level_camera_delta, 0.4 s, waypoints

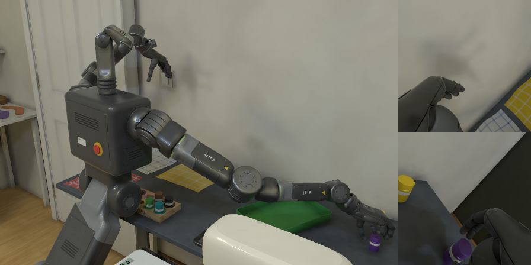R 585 780 1105, 24 97 -3, 96 -24 -15, 47, tips 15 17 124, 24 79 125, 6 79 125, -10 40 65, -21 39 59. L -181 387 1762, 0 100 0, -75 0 -67, 96, tips 15 12 123, 21 -106 124, 4 -106 125, -13 -107 122, -28 -104 102. Base. Camera 831, 0 35 94, 100 0 0

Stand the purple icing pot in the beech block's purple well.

R500504500500500500499t500499500i500497500m500498500r500500501l500500501 L500500500
